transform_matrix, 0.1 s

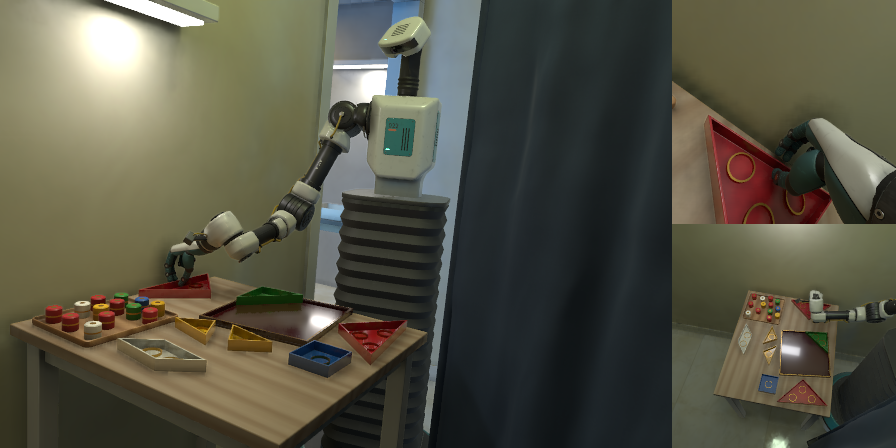R 374 -532 828, -5 -22 -97, -22 -95 23, 17, tips 15 30 124, 24 63 125, 6 62 126, -10 40 66, -22 39 60. Base. Camera 1566 222 1206, -96 -25 -14, -27 96 9
matrix: 0.975 -0.215 -0.054 0.374 -0.222 -0.949 -0.224 -0.532 -0.003 0.230 -0.973 0.828; gripper: 0.017; thumb: 0.015 0.030 0.124; index: 0.024 0.063 0.125; middle: 0.006 0.062 0.126; ring: -0.010 0.040 0.066; little: -0.022 0.039 0.060
base: 0.000 0.000 0.000

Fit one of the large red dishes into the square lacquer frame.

matrix: 0.975 -0.215 -0.055 0.375 -0.222 -0.950 -0.222 -0.532 -0.004 0.228 -0.974 0.824; gripper: 0.008; thumb: 0.015 0.034 0.124; index: 0.024 0.058 0.125; middle: 0.006 0.056 0.126; little: -0.021 0.039 0.060
